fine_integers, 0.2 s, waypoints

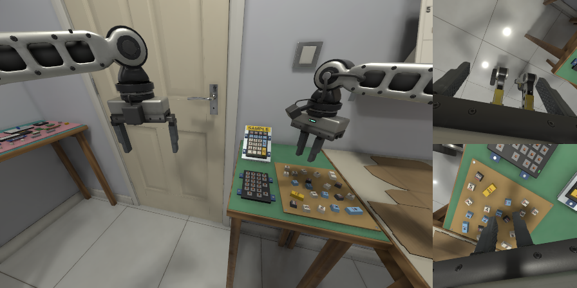R 483 -261 127, 0 0 -100, 89 46 0, 26. L 447 164 172, 0 0 -100, 0 -100 0, 110. Base. Camera 131 0 356, 88 0 -48, 0 -100 0
48328,-26098,12683,-16267,-26832,-32,2595,44740,16384,17240,31403,3,-2,11000,0,0,0

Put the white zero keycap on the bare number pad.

49119,-28800,11183,-21494,-22867,-43,2595,44745,16392,17212,31405,6,-8,11000,-26,3,-4
